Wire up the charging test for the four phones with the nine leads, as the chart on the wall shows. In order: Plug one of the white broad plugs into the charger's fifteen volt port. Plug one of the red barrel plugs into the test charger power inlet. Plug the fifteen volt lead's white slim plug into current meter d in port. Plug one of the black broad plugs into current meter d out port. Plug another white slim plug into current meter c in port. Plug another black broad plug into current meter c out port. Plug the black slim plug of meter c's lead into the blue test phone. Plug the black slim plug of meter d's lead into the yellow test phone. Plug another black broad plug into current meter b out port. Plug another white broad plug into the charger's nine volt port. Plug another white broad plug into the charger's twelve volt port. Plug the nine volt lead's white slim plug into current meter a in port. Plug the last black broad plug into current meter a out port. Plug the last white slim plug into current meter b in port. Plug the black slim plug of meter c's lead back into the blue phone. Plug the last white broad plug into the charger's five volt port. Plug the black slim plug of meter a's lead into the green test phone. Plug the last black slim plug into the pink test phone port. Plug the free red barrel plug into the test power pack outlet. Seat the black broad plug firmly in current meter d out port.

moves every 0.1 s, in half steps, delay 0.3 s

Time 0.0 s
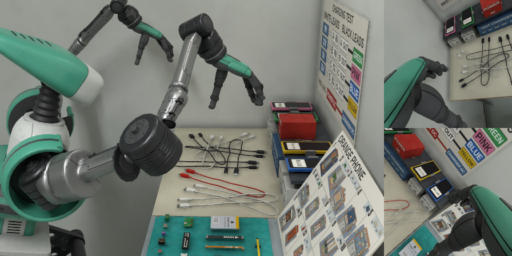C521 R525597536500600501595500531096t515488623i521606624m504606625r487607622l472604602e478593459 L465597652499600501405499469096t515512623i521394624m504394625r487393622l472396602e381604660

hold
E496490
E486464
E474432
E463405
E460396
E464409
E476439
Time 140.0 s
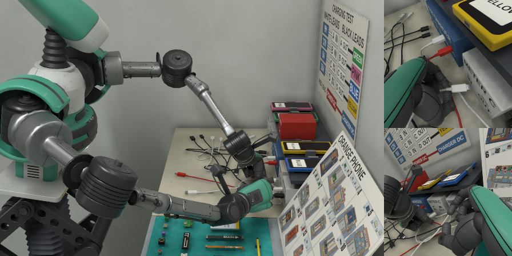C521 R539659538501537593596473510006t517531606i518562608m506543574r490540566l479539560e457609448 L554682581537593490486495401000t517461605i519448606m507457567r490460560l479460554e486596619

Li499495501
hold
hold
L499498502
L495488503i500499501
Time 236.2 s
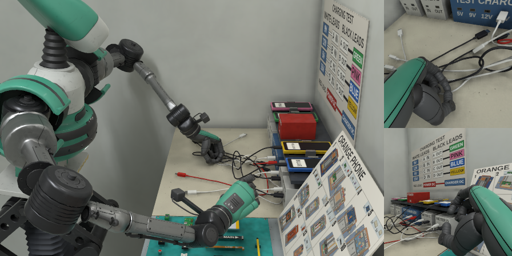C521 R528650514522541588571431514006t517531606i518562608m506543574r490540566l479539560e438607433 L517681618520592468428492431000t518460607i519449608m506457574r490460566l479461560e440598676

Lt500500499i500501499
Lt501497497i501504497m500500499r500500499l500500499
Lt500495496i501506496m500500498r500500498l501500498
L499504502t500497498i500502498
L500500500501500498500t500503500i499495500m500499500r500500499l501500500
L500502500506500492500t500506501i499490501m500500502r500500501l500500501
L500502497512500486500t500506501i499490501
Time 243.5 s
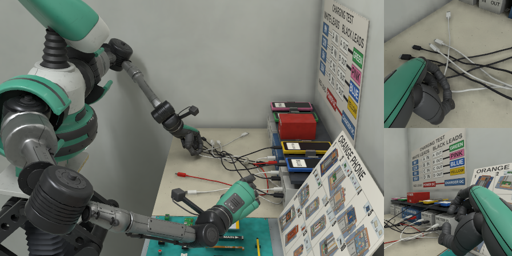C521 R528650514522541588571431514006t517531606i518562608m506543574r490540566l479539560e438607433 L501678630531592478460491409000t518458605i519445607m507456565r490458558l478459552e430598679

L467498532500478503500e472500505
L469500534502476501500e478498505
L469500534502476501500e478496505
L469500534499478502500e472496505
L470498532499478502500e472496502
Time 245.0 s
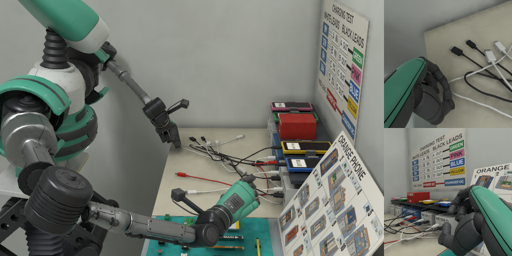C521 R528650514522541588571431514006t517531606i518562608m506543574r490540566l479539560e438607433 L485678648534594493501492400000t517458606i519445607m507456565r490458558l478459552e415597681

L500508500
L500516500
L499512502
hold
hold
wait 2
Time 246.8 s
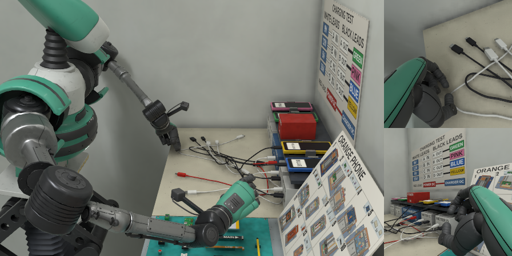C521 R528650514522541588571431514006t517531606i518562608m506543574r490540566l479539560e438607433 L485680648534594492501492400003t517467606i518440608m507457571r490460564l478461557e416598681

L546472458505534497500
L561486444508550494500
L566498441508558494500
L564502444504556495500
L552504455500546497500
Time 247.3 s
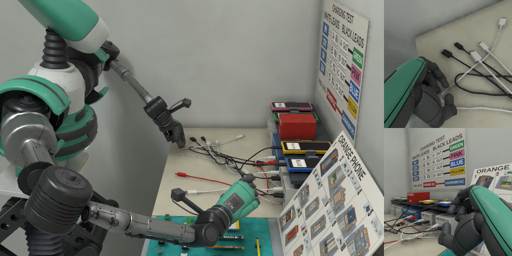C521 R528650514522541588571431514006t517531606i518562608m506543574r490540566l479539560e438607433 L491675643534593490487494401004t517467606i518439608m507457574r490460566l478461560e419598681

L536504467500532497500
L517504483501518498500
L505502497500506500500
hold
hold
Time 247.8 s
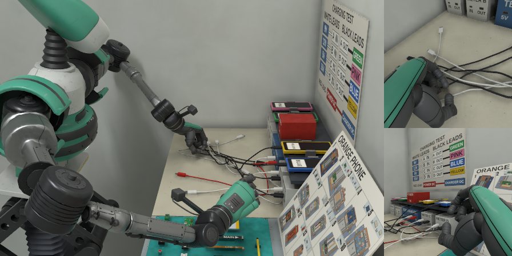C521 R528650514522541588571431514006t517531606i518562608m506543574r490540566l479539560e438607433 L505676629531593479446499416004t517467606i518439608m507457574r490460566l478461560e428599679

L503510500501500498500
L507522501504500495500
L506524500
L503518500
L500512500e513496498
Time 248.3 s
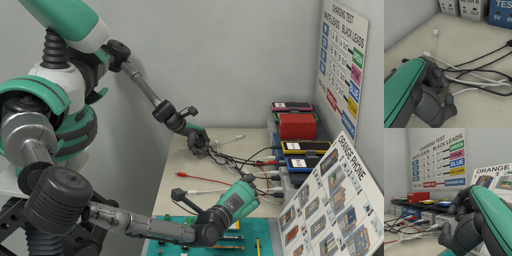C521 R528650514522541588571431514006t517531606i518562608m506543574r490540566l479539560e438607433 L506677629531593478444499417004t517467606i518439608m507457574r490460566l478461560e429599679

L499508502e511494496
L502504501e507496498
Le502498501
hold
hold
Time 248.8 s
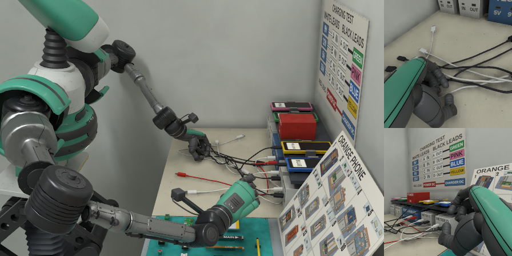C521 R528649514522541588571431514006t517531606i518562608m506543574r490540566l479539560e438607433 L507681629532592479444501417004t517467606i518440608m507457574r490460566l478461560e432599678

Lt500497500i500503500
Lt500495500i501505500
hold
Li501505500
Li500505499
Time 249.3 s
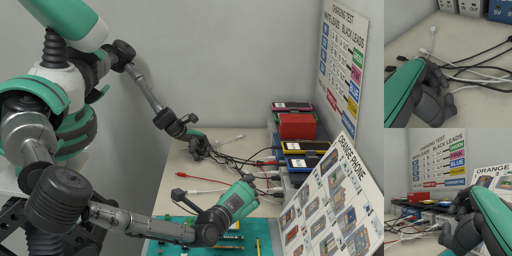C521 R528650514522541588571431514006t517531606i518562608m506543574r490540566l479539560e438607433 L507681629532592479444501417002t518466606i518440608m507457574r490460566l478461560e433599678

Lt500499500i500505499
Lt500498500i501505499
Lt500497500i501504499
Lt500496500i501504499
Li499500500
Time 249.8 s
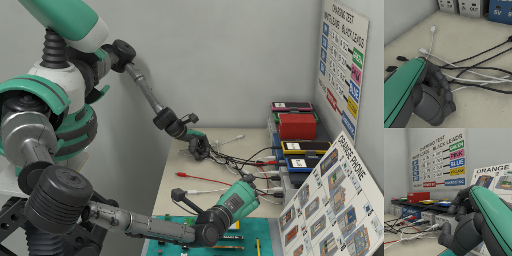C521 R528650514522541588571431514006t517531606i518562608m506543574r490540566l479539560e438607433 L507682629532592479444501417000t518462606i519447608m507457574r490460566l478461560e433599678

Lt500499499i500502499
Lt500496497i500505497m500500498r500499498l500500498
Lt501493495i502508495m500500497r500500497l501500497
Lt501492495i502508495m500500497
Lm500500497r500500497l501499497
Lm500500497r500500497
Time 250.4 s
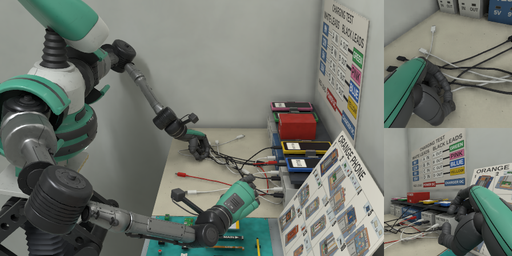C521 R528650514522541588571431514006t517531606i518562608m506543574r490540566l479539560e438607433 L507681629532592479444501417000t518461606i519448608m507457573r490460565l478461559e433599678

Li498505498m500500497r500500497l500500498
Lt501493497m500500497r500500497l500500498
Lt501494497i497504498
Lt501498498i497500499m500500501r500500501l500500501
L500500500t501504500i496492501m499500506r500500504
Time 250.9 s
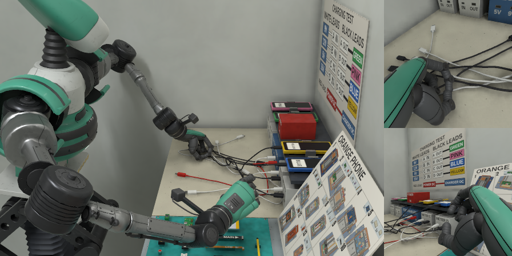C521 R528650514522541588571431514006t517531606i518562608m506543574r490540566l479539560e438607433 L507682629532592479444501417000t518459605i523452606m507457568r490460561l479460555e433599678

L497500500t501507501i498490501l500501506
Li498489501m500500506
Lt500504501i498491502m500500502r500500502
Li498493501m500500501r500500502
Li498495502
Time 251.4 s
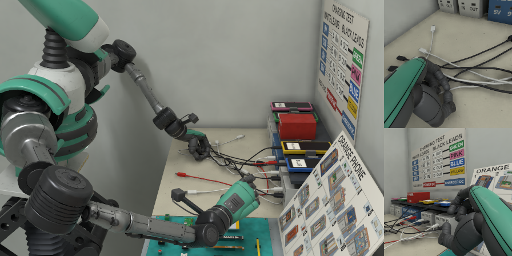C521 R528650514522541588571431514006t517531606i518562608m506543574r490540566l479539560e438607433 L507681629532592479444501417000t517464606i519445607m506457572r490460563l479461558e433599678

hold
hold
L502502501i499497502
L502506501e513492498
L502508501e515486497
Li499498503e510492498
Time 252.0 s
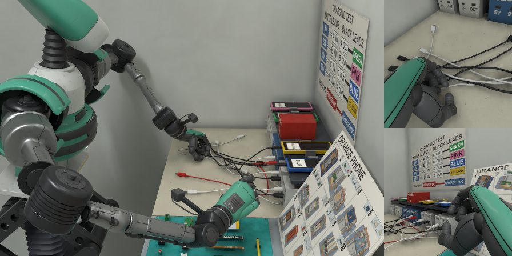C521 R528650514522541588571431514006t517531606i518562608m506543574r490540566l479539560e438607433 L507681629532592479444501417003t517466606i518439607m506457574r490460565l478461560e433599678

L500506503
hold
Li499497503
Lt500496500i500502502
Li500504501
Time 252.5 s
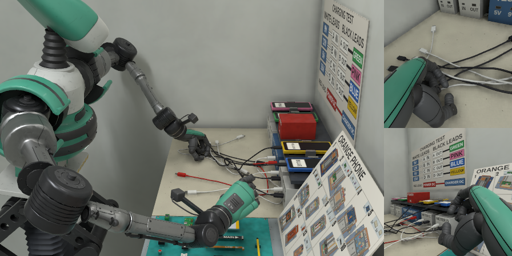C521 R528650514522541588571431514006t517531606i518562608m506543574r490540566l479539560e438607433 L507681629532592479444501417003t518466606i518440607m506457574r490460565l478461560e434597678

Lt500496500
Li500499501
hold
Lt500499500
Lt500498500
Lt500497500
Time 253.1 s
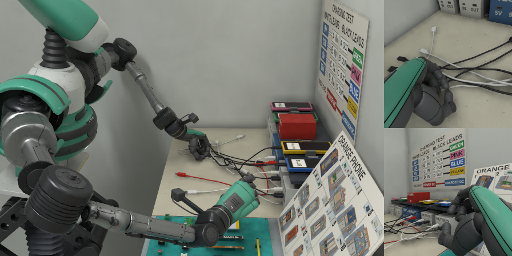C521 R528650514522541588571431514006t517531606i518562608m506543574r490540566l479539560e439607433 L507682629532592480444501417000t518462606i519442607m506457574r490460565l478461560e434597678

hold
Lt499497500
Lt499497500
Lt500497500
Lt500497500
Lt500497500
Lt500501500i499499501
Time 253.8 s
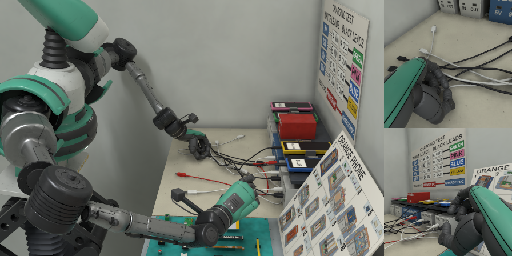C521 R528650514522541588571431514006t517531606i518562608m506543574r490540566l479539560e438607433 L507682629532592480444501417000t517458606i519441607m506457574r490460565l478461560e434597678

Lt500499499i500502500m500500499l500500499
Lt501496497i501505499m500500497r500500497l501500497
L498506499t501493496i501507498
Lm500500497r500500497
Lm500500497r500500497l501500497
Lm500500497r500500497
Lt501496497l500500498
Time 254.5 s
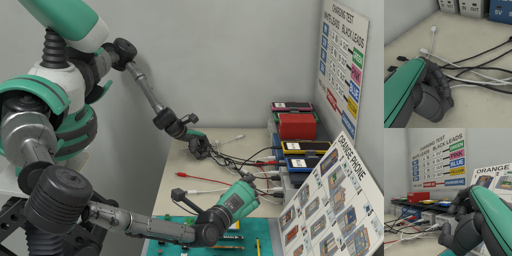C521 R528650514522541588571431514006t517531606i518562608m506543574r490540566l479539560e438607433 L507682629532592480444501417000t518454605i519443606m506457571r490460563l479461557e434597678

L497502497t500501499i500502500m500500501r500500501l500500501
L498500496t500509501i500498501m500500502r499499504l500500503
L497496495t500512502i499496502r500500504
L494490498499496502500i499496502m500500502
L490488505497486503500t500506501i499496502m500500502r500500502l500500502
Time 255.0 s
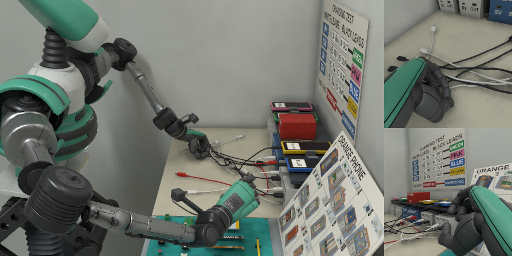C521 R528650514522541588571431514006t517531606i518562608m506543574r490540566l479539560e438607433 L507682629532592479444501417000t517455605i519443606m506457569r491460561l479461555e434597678

L487488510496476502500i500499501m500500502e496506499
L482492511495472503500m500500502e497508500
L484498510496476505500i500501500m500500502r500500501l500500501
hold
Lm500499502
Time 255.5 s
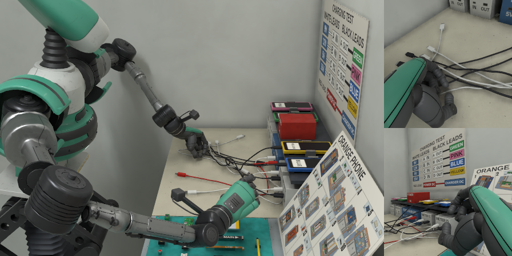C521 R528650514522541588571431514006t517531606i518562608m506543574r490540566l479539560e438607433 L505679630533593481455498411003t518466607i518439608m506457572r490460565l479461559e433598678

hold
hold
L502504504498500499500
L505510507498498499500
L503514505
L502512501
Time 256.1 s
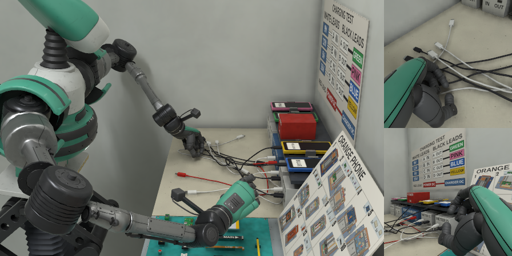C521 R528650514522541588571431514006t517531606i518562608m506543574r490540566l479539560e438607433 L503679631533593483462496408004t518467607i518439608m506456574r490460566l479461560e433598678

L500510500
L498510499
hold
hold
Lt500495500i500504501
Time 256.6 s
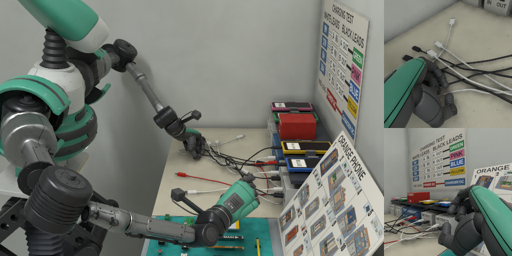C521 R528650514522541588571431514006t517531606i518562608m506543574r490540566l479539560e438607433 L504681632534593483463496407003t518467607i518440607m506456574r490460566l479461560e434598678

hold
Li500499501
hold
Lt500499500
Lt500499500
Lt500497500
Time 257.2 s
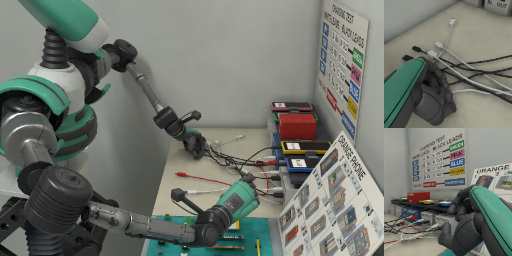C521 R528650514522541588571431514006t517531606i518562608m506543574r490540566l479539560e438607433 L504681633534593483463497407000t518462607i518442607m506456575r490460566l479461560e434598678

Lt500496500
Li499499501
Lt499497500
Lt499497500
Lt500497500i500498502
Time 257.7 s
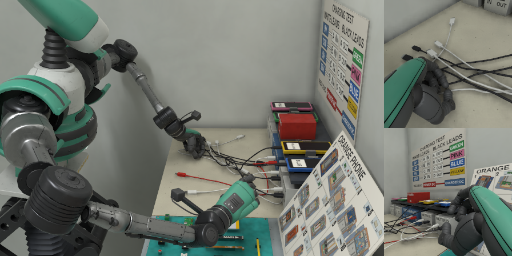C521 R528650514522541588571431514006t517531606i518562608m506543574r490540566l479539560e438607433 L504682632534593483463497407000t518458606i519440606m506456575r490460566l479461560e434598678

Lt500496500
Lt500500499i500501501m500500499
Lt500497497i500504499m500500497r500499498l500500498
Lt501495495i501507498r500500497l501500497
L498506499t501494496m500500497
Lm500500497r500500497l501499497
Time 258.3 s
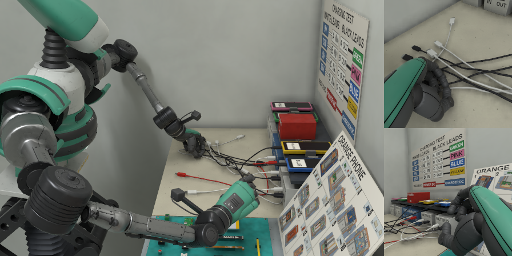C521 R528650514522541588571431514006t517531606i518562608m506543574r490540566l479539560e438607433 L504682632534593483463497407000t518454606i519440606m506456574r490460566l479461560e434598678

Lm500500497r500500497
Lm500500497l500500498
Lm500500497r500500497l500500498
L493502499499496502500m500500497l500500498
L482496503497488503500m500500497r500499497l500499498
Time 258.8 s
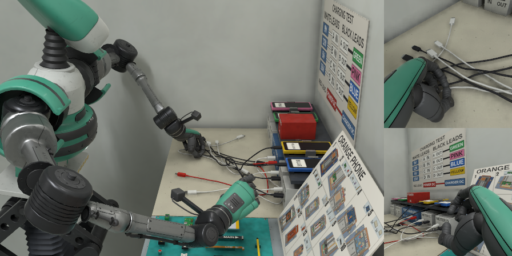C521 R528650514522541588571431514006t517531606i518562608m506543574r490540566l479539560e438607433 L504682633534593483463497407000t518454605i519441606m506456569r490460561l479460555e434598678

L475494508497480503500m500500497l500499498
L475494508497476503500m500500497r499499498
L479496506497476503500t501493496m500499498l500499498
L482496506496476502500i501506498r499499499
L481496507496476502500l500499499
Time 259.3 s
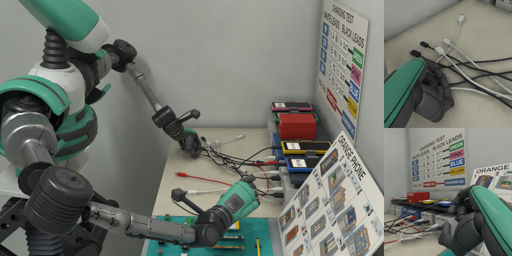C521 R528650514522541588571431514006t517531606i518562608m506543574r490540566l479539560e438607433 L501681633534593485472495404000t518454606i519442606m506456565r491459558l479459552e433598678

L481496507499476502500r500498499
L478498507499476502500t501493495i500505498
L477498509499476502500
L472498511499476502500t501492495
L472498511500476503500
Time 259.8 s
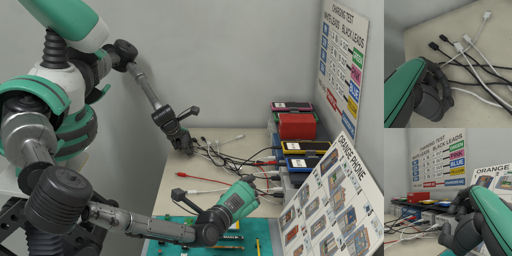C521 R528650514522541588571431514006t517531606i518562608m506543574r490540566l479539560e438607433 L496680636535593490495492400000t518454606i520444606m506455563r490457556l478458551e435598678

L474500512500476503500
L474500512500476503500
L472498511499476502500
L472498511499476502500
Lt501495496
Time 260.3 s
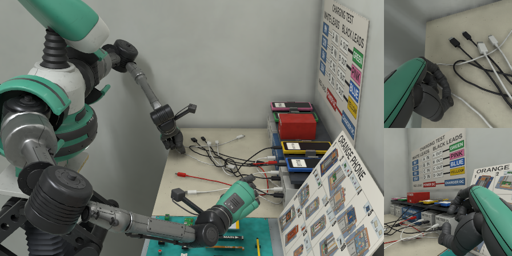C521 R528650514522541588571431514006t517531606i518562608m506543574r490540566l479539560e438607433 L488680639535594498517491402000t517453606i519443607m506455563r490457556l478458551e435598678

L495500503
hold
Lt501496497m500500499
Lt501500499i501501500m500499498r500499498l500499499
Lt500502499i500499500m500500499r500500499l501500500
